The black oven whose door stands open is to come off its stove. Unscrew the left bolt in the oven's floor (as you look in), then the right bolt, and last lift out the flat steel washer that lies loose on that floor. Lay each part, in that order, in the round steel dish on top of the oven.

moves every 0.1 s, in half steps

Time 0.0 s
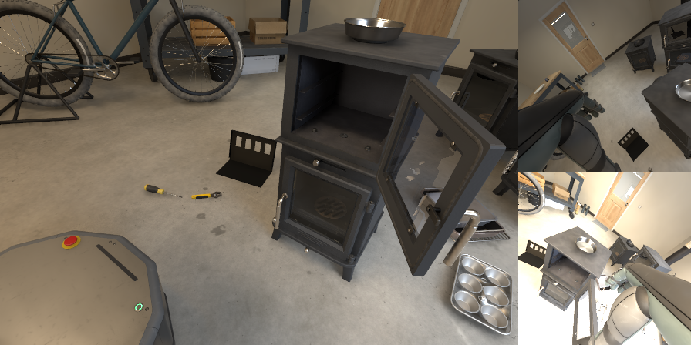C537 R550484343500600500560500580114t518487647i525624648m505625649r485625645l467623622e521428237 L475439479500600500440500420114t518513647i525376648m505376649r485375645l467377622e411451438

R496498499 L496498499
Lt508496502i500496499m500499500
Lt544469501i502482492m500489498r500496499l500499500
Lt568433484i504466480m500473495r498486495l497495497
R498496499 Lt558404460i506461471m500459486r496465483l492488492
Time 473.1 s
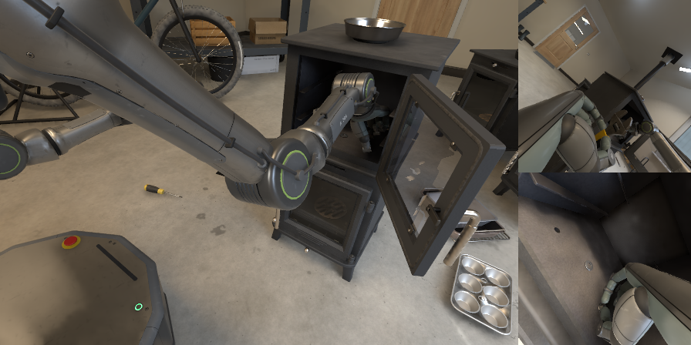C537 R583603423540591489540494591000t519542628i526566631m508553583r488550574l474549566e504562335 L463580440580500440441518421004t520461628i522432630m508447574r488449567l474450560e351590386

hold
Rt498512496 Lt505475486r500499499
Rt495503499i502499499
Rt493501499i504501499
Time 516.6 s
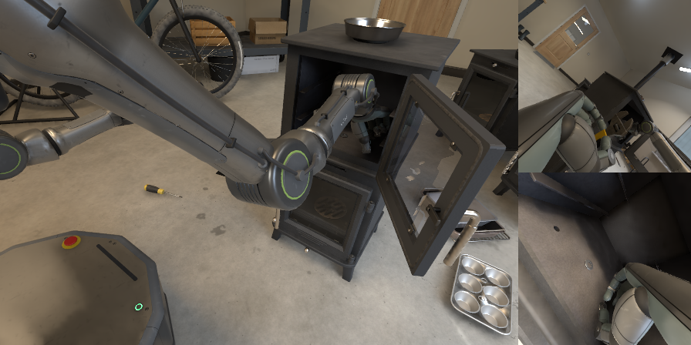C537 R583603422539591489540494591006t521538628i522574629m507552588r488548578l475546571e504562335 L463580440580500440441518421004t521461629i522432630m508447574r488448566l474450560e351590386

Ri499500500
hold
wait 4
R497494501
hold
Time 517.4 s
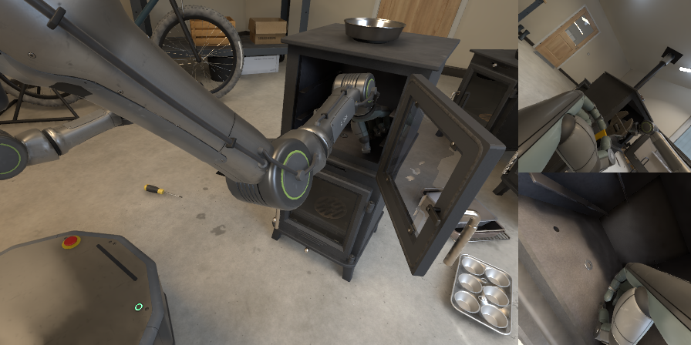C537 R583603422539591489540494591007t521538628i521574630m507552588r488548578l475547571e505562335 L463580439580500440441518421004t521461629i522432630m508447574r488448566l474450560e351590386

hold
hold
Rt500501500i500499500
Rt500505500i501495500
hold
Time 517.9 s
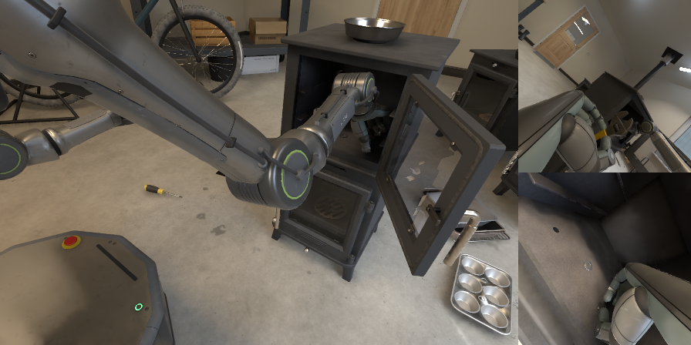C537 R583603423539591489540494591003t521541628i522571630m507552588r488548578l475547571e505562335 L463580440580500440441518421004t521461629i522432630m508447574r488448566l474450560e351590386

Ri500495500
Rt500498500i500495500
Ri500495500
Ri501495500
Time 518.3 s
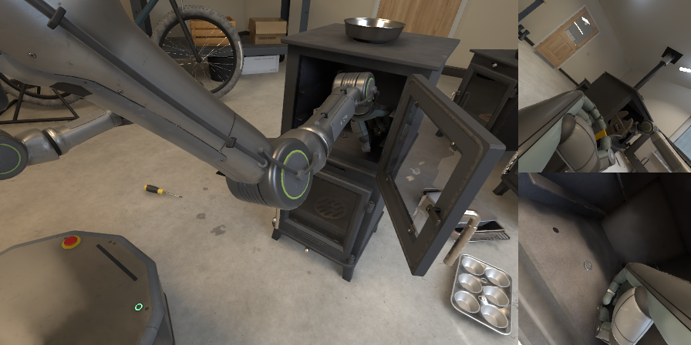C537 R583602423540591489540494591001t521540628i522566630m507552588r488548578l475547571e505562335 L463580440580500440441518421004t521461629i522432630m508447574r488448566l474450560e351590386

Rt500502500i500499499
Rt500505499i500497498m500500498r500500498l500500498
Rt501507497i501495496m500500496r500500496l501500497
Rt501507497i502494496
Rt501508497i502492496m500500496r500500496l501501497
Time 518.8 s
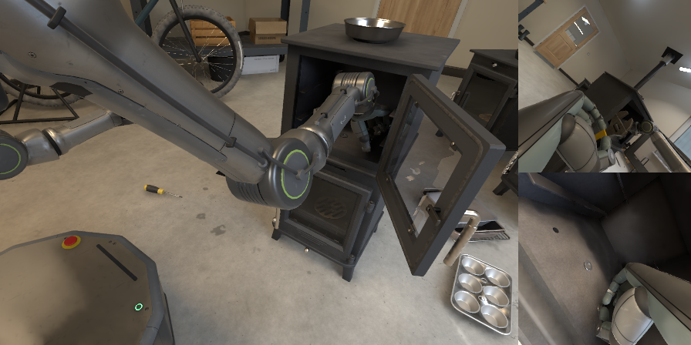C537 R583602423540591489540494591000t521541628i522566630m507552585r488548575l475547568e505562335 L463580440580500440441518421004t521461629i522432630m508447574r488448566l474450560e351590386

Rm500500496r500500497l501501497
Rm500500496r500500497l501501497
Rm500500496r500501497l500500497
hold
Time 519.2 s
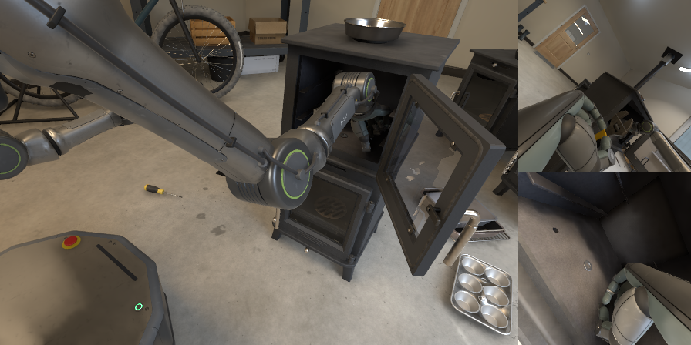C537 R583602423540591489540494591000t521541628i523566630m507552580r488548571l475548565e505562335 L463580439580500440441518421004t521461629i522432630m508447574r488448566l474450560e351590386

Rm500500496r500501497l500500497
hold
Rm500501497r500501497l500501498
hold
